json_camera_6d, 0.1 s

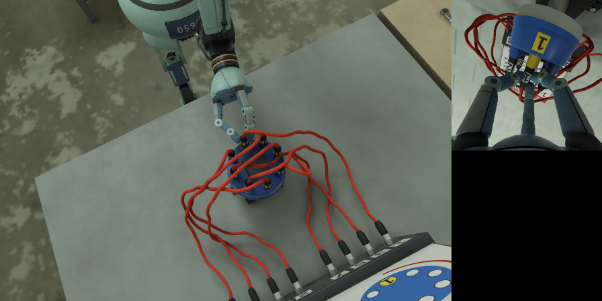R 37 -34 674, 23 96 -17, 95 -26 -17, 14, tips 0 -13 147, 9 11 148, -12 14 150. Base. Camera 784, -11 -33 -94
{"arm": {"position": [0.037, -0.034, 0.674], "rotation": [0.204, 0.122, 0.971, 0.951, -0.259, -0.167], "gripper": 0.014, "thumb": [0.000, -0.013, 0.147], "index": [0.009, 0.011, 0.148], "middle": [-0.012, 0.014, 0.150]}, "base": [0.000, 0.000, 0.000]}

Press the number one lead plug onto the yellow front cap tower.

{"arm": {"position": [0.038, -0.033, 0.677], "rotation": [0.201, 0.105, 0.974, 0.951, -0.257, -0.169], "gripper": 0.000, "thumb": [0.000, 0.013, 0.132], "index": [0.006, -0.007, 0.142], "middle": [-0.005, -0.006, 0.143]}, "base": [0.000, 0.000, 0.000]}
